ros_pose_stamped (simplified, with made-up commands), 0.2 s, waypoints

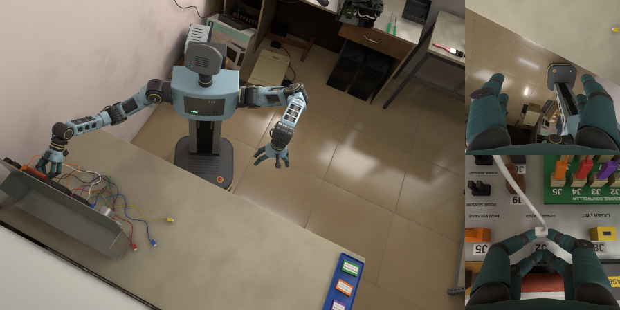R 494 -691 255, 78 -34 -52, 40 92 0, 10, tips 18 -15 129, 19 12 130, -19 4 130, -19 -4 129. L 455 298 461, 0 0 -100, 0 -100 0, 112, tips 19 66 131, 19 -66 131, -19 -66 131, -19 66 131. Base. Camera 1098 36 1730, -46 7 -89, -2 100 8
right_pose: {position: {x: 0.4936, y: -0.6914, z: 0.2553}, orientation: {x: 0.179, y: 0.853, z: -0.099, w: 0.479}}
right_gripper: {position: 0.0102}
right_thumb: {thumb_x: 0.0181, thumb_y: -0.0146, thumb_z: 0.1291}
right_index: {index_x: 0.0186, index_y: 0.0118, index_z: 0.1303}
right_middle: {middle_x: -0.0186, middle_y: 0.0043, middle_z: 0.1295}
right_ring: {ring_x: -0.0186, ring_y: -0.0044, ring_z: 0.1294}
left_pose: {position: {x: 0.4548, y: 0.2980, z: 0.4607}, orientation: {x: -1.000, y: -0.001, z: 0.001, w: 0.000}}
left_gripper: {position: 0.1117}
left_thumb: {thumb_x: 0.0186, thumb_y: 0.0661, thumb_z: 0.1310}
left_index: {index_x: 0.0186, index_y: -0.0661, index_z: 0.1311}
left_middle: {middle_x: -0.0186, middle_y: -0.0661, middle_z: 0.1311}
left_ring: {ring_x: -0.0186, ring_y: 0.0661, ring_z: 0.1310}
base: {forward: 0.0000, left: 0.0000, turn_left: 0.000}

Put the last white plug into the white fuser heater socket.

right_pose: {position: {x: 0.4956, y: -0.6916, z: 0.2572}, orientation: {x: 0.179, y: 0.852, z: -0.099, w: 0.482}}
right_gripper: {position: 0.0000}
right_thumb: {thumb_x: 0.0182, thumb_y: 0.0201, thumb_z: 0.1053}
right_index: {index_x: 0.0186, index_y: -0.0362, index_z: 0.0813}
right_middle: {middle_x: -0.0186, middle_y: -0.0395, middle_z: 0.0797}
right_ring: {ring_x: -0.0186, ring_y: 0.0395, ring_z: 0.0804}
left_pose: {position: {x: 0.4546, y: 0.2979, z: 0.4609}, orientation: {x: -1.000, y: -0.001, z: 0.001, w: 0.000}}
base: {forward: 0.0001, left: -0.0001, turn_left: 0.000}
